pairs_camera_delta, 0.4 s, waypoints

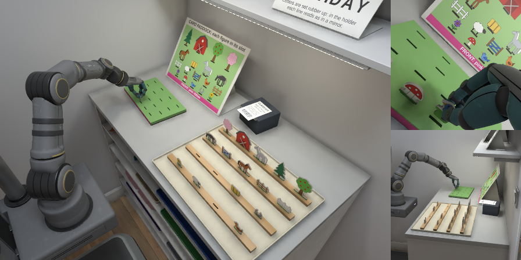R -248 -154 1221, 8 69 72, 86 -42 30, 0, tips 12 34 104, 17 45 105, 3 46 105. Base. Camera 769, -1 -73 -68

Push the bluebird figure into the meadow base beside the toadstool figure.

position x=+0 y=+1 z=-1 rotation rx=+0.0 ry=+0.0 rz=+0.0 thumb thumb_x=+2 thumb_y=+13 thumb_z=-5 index index_x=-1 index_y=-9 index_z=-4 middle middle_x=+0 middle_y=-4 middle_z=-2 | base forward=+0 left=+0 turn_left=+0.0
